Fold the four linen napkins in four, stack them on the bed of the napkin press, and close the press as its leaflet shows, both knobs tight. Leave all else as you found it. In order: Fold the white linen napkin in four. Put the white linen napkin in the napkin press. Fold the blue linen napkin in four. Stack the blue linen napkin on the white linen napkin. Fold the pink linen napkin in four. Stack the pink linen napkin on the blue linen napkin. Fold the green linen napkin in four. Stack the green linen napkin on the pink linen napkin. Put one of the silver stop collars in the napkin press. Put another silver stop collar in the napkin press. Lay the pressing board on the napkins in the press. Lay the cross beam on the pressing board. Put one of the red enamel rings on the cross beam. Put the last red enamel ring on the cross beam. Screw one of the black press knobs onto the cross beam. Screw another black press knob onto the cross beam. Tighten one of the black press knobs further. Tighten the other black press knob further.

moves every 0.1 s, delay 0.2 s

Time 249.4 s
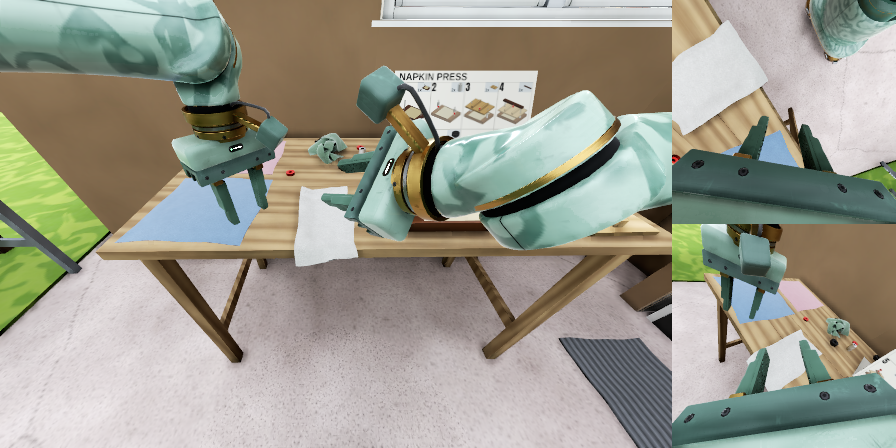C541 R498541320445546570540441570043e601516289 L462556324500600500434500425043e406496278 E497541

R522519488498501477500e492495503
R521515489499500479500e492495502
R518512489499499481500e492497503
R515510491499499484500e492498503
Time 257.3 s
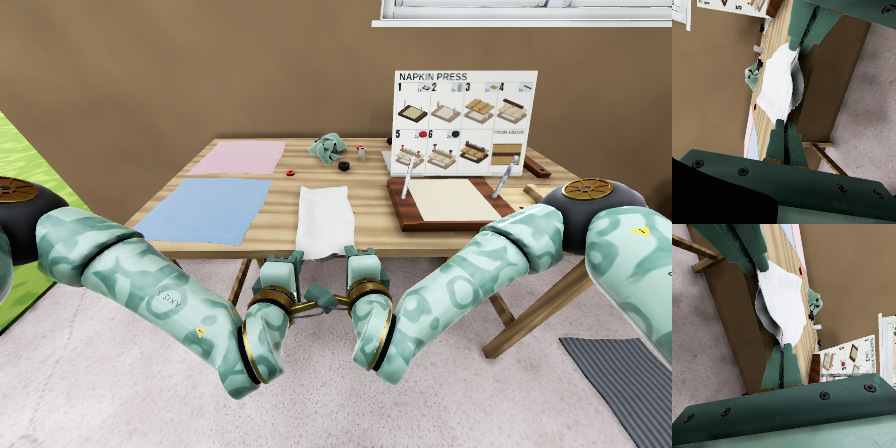C541 R504587332484526595500404527002e574542304 L479588329512527596501596473003e413536294 E497541

hold
hold
hold
R500496500496500500500 L499494503497500500500
R500489501492500500500 L499486507494500500500
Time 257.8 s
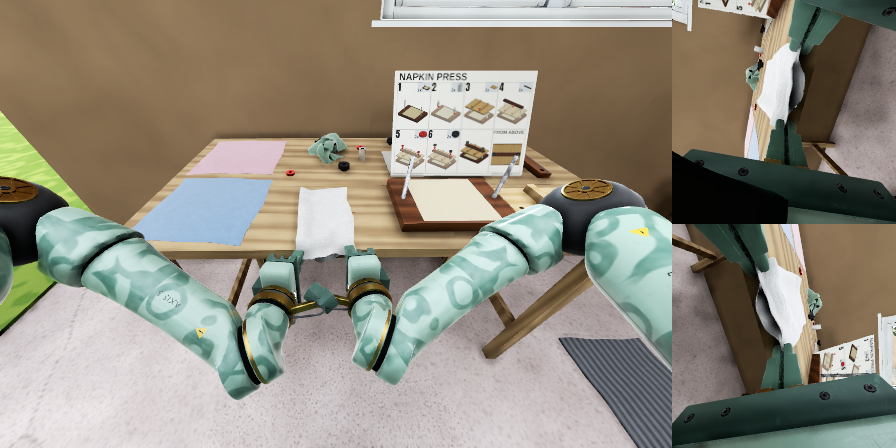C541 R504588332484526595500404527002e574542304 L479588329512527596501596473002e413536294 E497541

R500479502489500499500 L499478508490500500500
R500472502488500499500e511463495 L499472507488500500500e490457490
R500469501487500500500e512462493 L499469503488500500500e490456486
R500469500488500500500e511465491 L500468500488500500500
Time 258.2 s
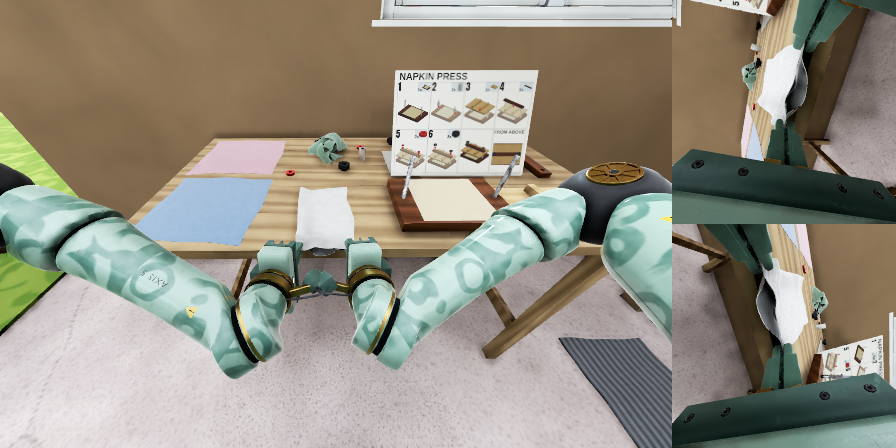C541 R504581333485538591499408539002e577530302 L479581332512538592501592462002e409522291 E497541

R500468500488500500500e511470490 L500467499488500499500
R500467499488500500500e510472489 L500467499488500499500
R500467499488500500500e510475489 L500467500488500500500
R500466500488500500500 L501467499488500500500
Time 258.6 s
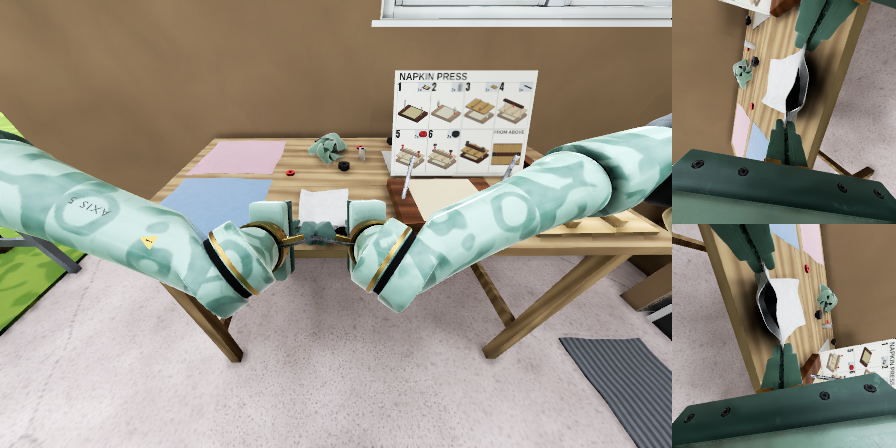C541 R504569333485553583499415553002e581519299 L478568333512552585501585448002e406510285 E497541

R500467500488500500500 L500467499488500500500
R499468499488500500500 L500468499488500500500
R499468498489500500500 L500469498488500500500
R500468497490500500500 L500469497489500500500
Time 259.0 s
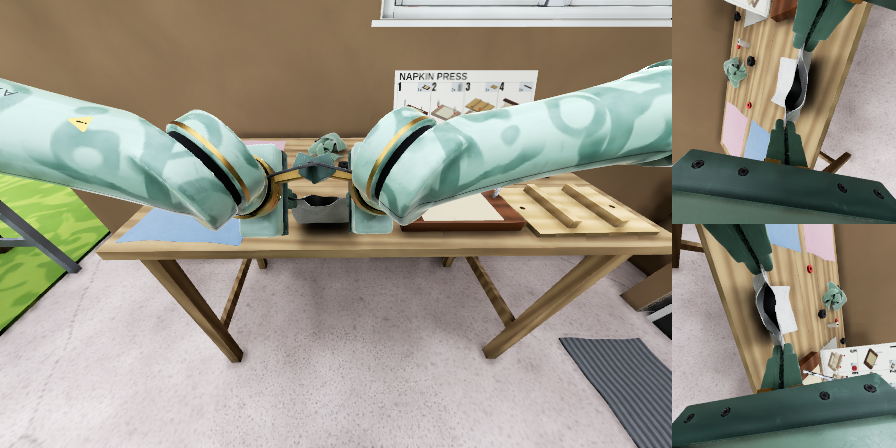C541 R504553333485569571498428570002e585507294 L478552333512568572501573431002e403497276 E497541

R500468494491500500500 L500469494490500499500
R500469491491500500500 L501469490491500499500
R501469487491500500500 L501469487492500500500
R501469485491500500500 L501470485491500501500e504493496
